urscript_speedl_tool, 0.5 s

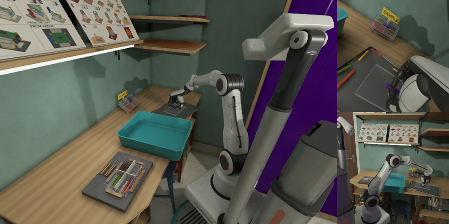R 83 618 1154, -1 100 -1, -82 0 57, 0, tips 24 53 154, 26 81 157, 9 64 89, -14 60 80, -31 60 72. Base. Camera 652, 2 49 87, 100 -4 0

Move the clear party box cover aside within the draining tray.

speedl(in_tool([-0.146, -0.022, 0.001, 0.00, 0.00, 0.00]), a=5)
rq_move(255)
set_thumb([0.000, 0.000, 0.000])
set_index([0.000, 0.000, 0.000])
set_middle([0.000, 0.000, 0.000])
set_ring([0.001, 0.003, -0.001])
set_little([0.000, 0.000, 0.000])
set_base([0.000, 0.000, 0.000])
